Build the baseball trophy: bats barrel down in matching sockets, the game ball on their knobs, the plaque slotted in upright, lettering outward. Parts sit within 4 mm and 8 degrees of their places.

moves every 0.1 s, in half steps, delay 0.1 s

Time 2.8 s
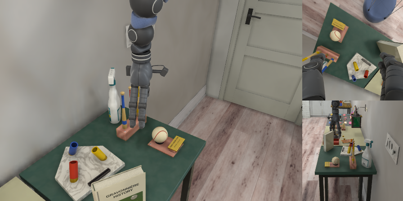C534 R495620415501600500486500401152t500408677i515590678m485590678e569461452

R503498503502500506500t500503500i500497500m500497500
R503500507503500512500t500512500i500489500m500489500
R505502513504502516500i500488500m500488500
R507504519504502520500t500510499i500489499m500489499
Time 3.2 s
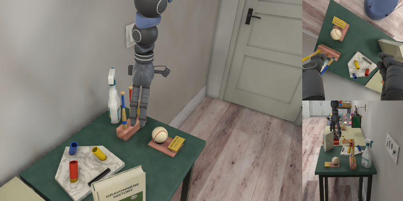C534 R495621417495600501486500401145t500416677i515583679m485583679e572462454

R506504521505502524500t500508499i500490499m500490499
R506504521505502524500t500507500i500489500m500489500
R506506521507502523500t500506500i500488500m500488500
R504506522505502524500t500506500i500487500m500487500
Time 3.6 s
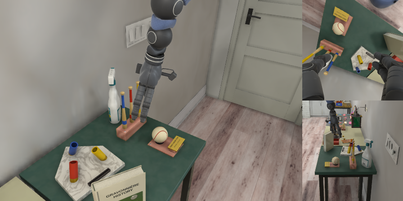C534 R496623423479598505485501401121t500426677i515570678m485570678e583466462

R504506522506502526500t500507500i500488500m500488500
R506506521506502526500t500508500i500488500m500488500
R504506522505502524500t500508500i500488500m500488500
R504508522507502523500t500509500i500488500m500488500
